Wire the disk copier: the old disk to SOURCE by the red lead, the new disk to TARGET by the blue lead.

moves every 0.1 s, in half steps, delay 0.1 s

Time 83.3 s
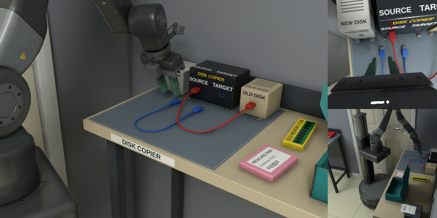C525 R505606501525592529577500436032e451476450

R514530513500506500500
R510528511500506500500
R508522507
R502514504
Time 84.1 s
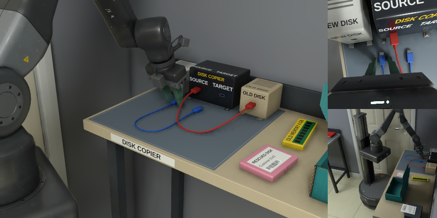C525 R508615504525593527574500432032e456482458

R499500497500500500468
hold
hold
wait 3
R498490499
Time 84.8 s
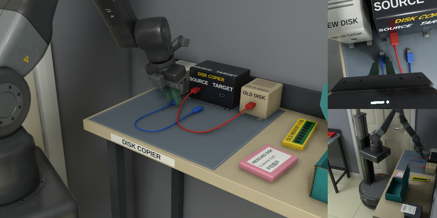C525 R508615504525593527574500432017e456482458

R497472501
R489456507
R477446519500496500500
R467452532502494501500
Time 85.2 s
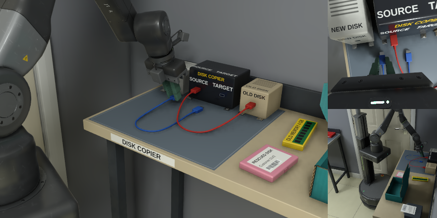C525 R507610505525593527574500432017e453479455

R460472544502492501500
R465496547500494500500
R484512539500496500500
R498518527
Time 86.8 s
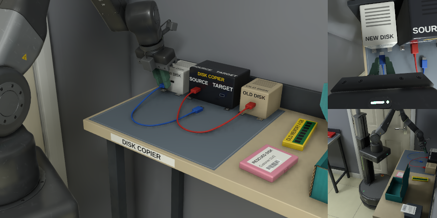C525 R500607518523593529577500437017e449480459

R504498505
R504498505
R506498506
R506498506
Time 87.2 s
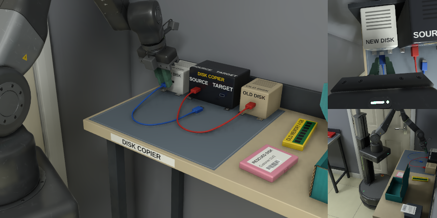C525 R502607520523593529578500437017e449481460

R504498505
R505498503
R507498504
R506498506
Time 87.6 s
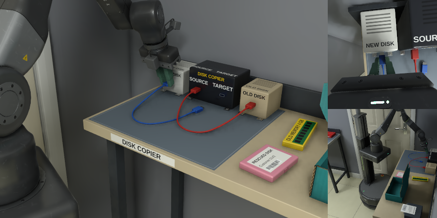C525 R503607521523593529578500437017e450482460

R507498509
R508498510
R510498511
R512498514
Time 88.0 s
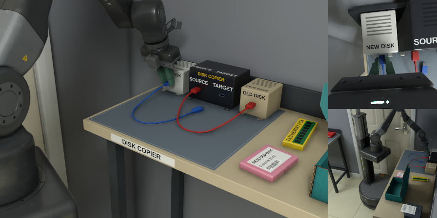C525 R503607522522593528578500437017e450482461

R512498514
R512498512
R512498514
R514498515
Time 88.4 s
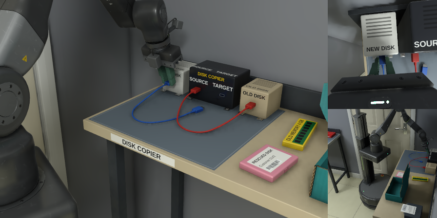C525 R504607523522593528578500437017e451483462

R517498519
R518498520
R502500501501500498500
R503500502504500498500
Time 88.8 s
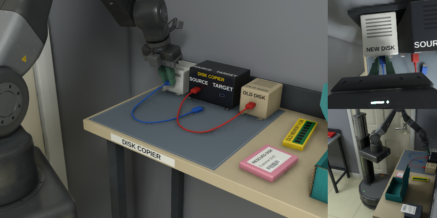C525 R504607523521594527578500437017e451483462

hold
hold
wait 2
R502498501504500498500
R499498497
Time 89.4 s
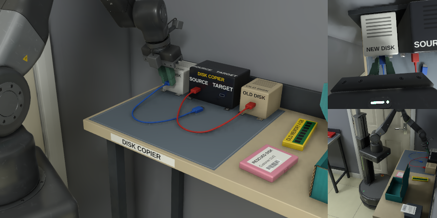C525 R504607523522594528578500437017e451483461

hold
R499498497501500498500
hold
hold
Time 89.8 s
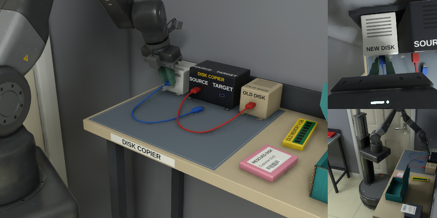C525 R504607523523593529578500437017e451482461

R499498497500500500512
hold
hold
hold
hold
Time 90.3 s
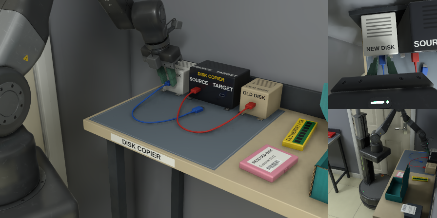C525 R504607523523593529578500437029e450482461

hold
R499494495
R497480489
R497464482500502500500
R502456462500504500500
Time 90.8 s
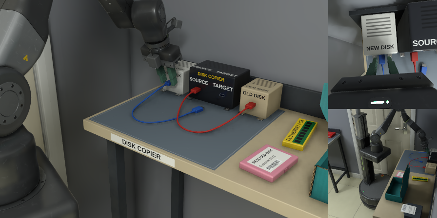C525 R504605522523593529578500437029e450481460

R512454440500508500500
R529464415500514500500
R541480399500518500500
R548494394500518500500
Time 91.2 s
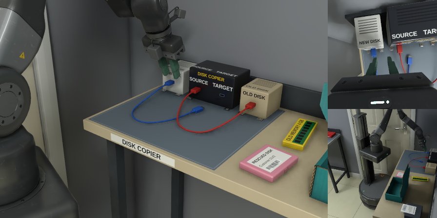C525 R507597510525593528574500433029e448474449

R548506403500516500500
R540524428500514500500
R529538454498510499500
R518536478
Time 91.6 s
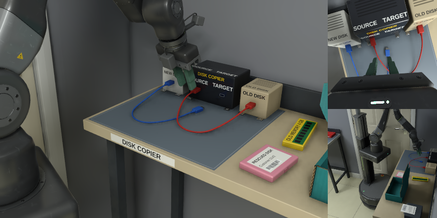C525 R516598490528593525565501424029e453472442

R509526493500502500500
R504512498
R501502498
R498498499
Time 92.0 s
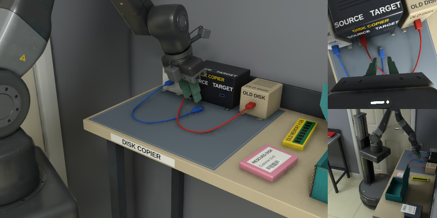C525 R519605488529593524563500423029e457475444

hold
hold
hold
R502508501500498500500
R506520506
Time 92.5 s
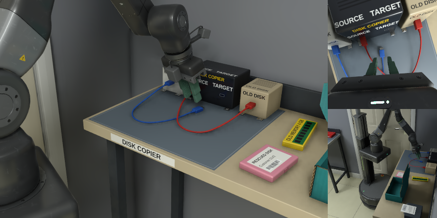C525 R519605488529593524563500423029e457475445

R511530509500498500500
R513534510501496498500
R509532508
R508524507500498500500
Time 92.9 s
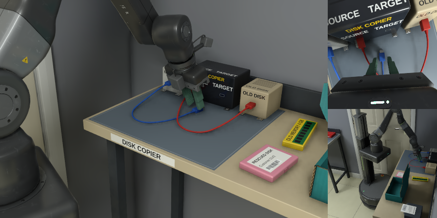C525 R522612490529593525565500424029e461479449

R504514505
R502506501
R498502499
hold
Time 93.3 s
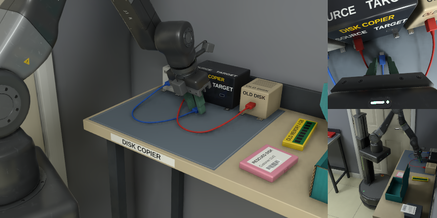C525 R523615491528593525566500425029e464482452

R499498497500500500471
R499498497
hold
hold
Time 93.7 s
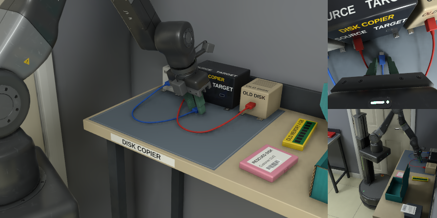C525 R523615491528593525566500425029e464482452

hold
hold
R501488498500498500500
R504468498500496500500
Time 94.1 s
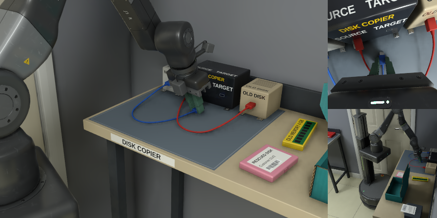C525 R523615491528593525566500425017e464482452

R516454493501490498500
R532450489500482500500
R543464490500480500500
R541488501500482500500
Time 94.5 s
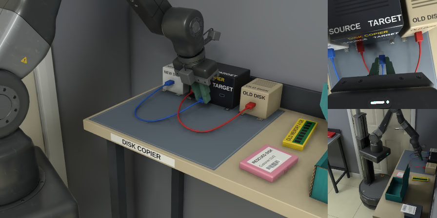C525 R528605489526593527573500431017e463478446

R529508506500488500500
R518512506500494500500
R507508504
hold
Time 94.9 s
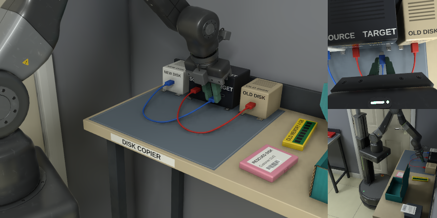C525 R534607491523593529578500437017e467480446

hold
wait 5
R502498501
R505498503
R507500504
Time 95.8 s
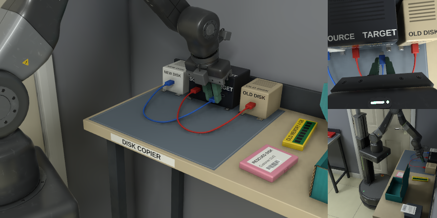C525 R534607491524593529578500437017e468481446

R507500504
R506500506
R505498507
R505498507
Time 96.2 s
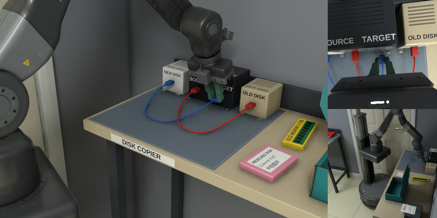C525 R536607492524593529578500437017e469482447

R504498505
R504498505
R504498505
R507498509
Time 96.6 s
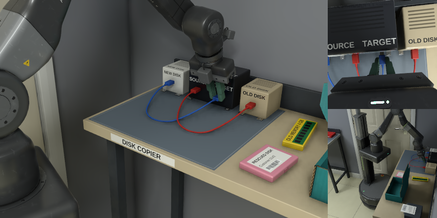C525 R537607494524593529578500437017e469483448

R508500510
R508500510
R510500511
R511500513
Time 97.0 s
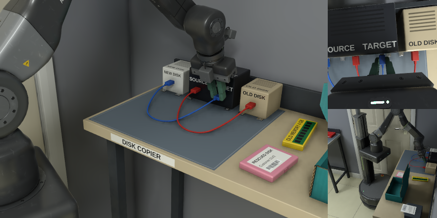C525 R538607495523593529578500437017e470483448

R511500513501500498500
R512500514
R514500515
R515500518
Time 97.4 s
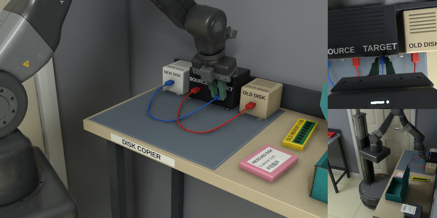C525 R538607495522593528578500437017e470484449

R518500520
R519500523
R503502502501500498500
R502500504502500497500
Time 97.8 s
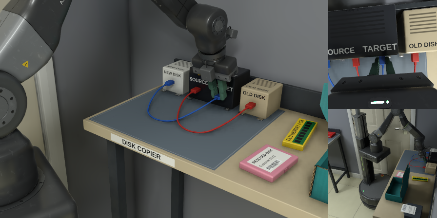C525 R538607495521594527578500437017e471484449

hold
R502500504
hold
hold
R502498501505500496500
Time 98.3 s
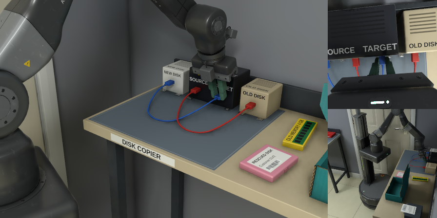C525 R538607495522594527578500437017e470484449

R498498499
hold
hold
R498498499500500500511
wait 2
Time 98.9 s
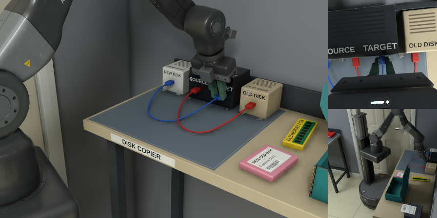C525 R538607495524593528578500437017e470483449

hold
hold
hold
R496490495500500500516
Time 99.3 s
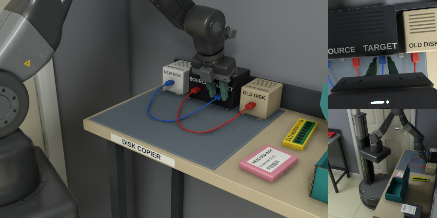C525 R538607495524593529578500437028e470483448

R493474491
R490454485500500500533
R484438479501500498500
R478426471499500497500
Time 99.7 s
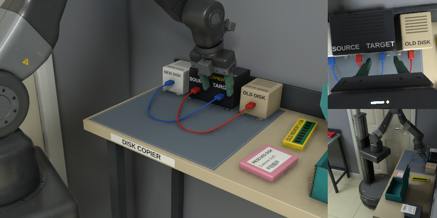C525 R537600493524593529578500437075e467480446

R472420465498502496500
R470418459496502495500
R469418458495502493500
R469422458495502493500
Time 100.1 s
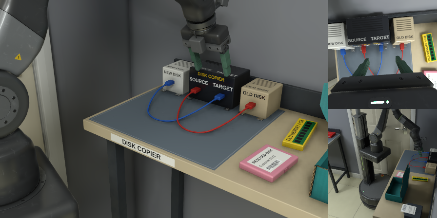C525 R531583486527592527577496436077e455470435

R470426459496502495500
R478440466498502496500
R485460478
R491480488498500499500
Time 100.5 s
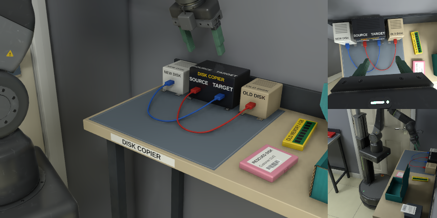C525 R525569478531592524576491435077e443464423

R496492495
hold
R500498500
hold
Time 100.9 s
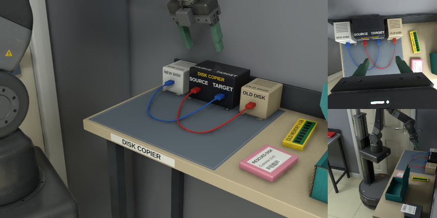C525 R524567477531592524576490436077e441463421

hold
hold
hold
hold
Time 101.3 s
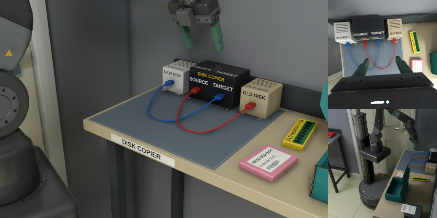C525 R524567477531592524576491436077e441463421

hold
hold
hold
hold
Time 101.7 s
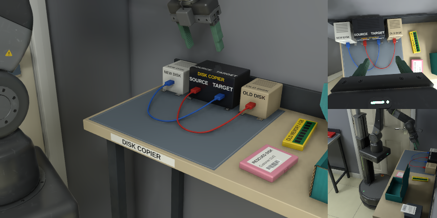C525 R524567477531592524576491436077e441463421

done
